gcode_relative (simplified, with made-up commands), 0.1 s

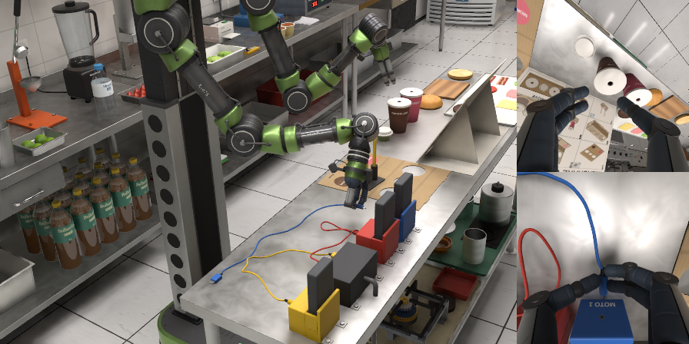R 568 -39 40, -1 1 -100, -10 99 1, 5, tips 0 -11 128, 12 10 130, -12 11 130. L 402 547 222, 22 22 -95, -52 85 8, 40, tips 0 29 145, 12 -28 146, -12 -28 147. Base. Camera 1245 -1390 965, -53 71 -47, 82 57 -7

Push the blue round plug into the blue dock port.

T1 G91 G1 X0.0 Y0.0 Z0.0 A-0.1 B0.0 C0.1 S0.0
T2 G91 G1 X0.0 Y0.0 Z0.0 A0.0 B0.0 C0.0 S39.9
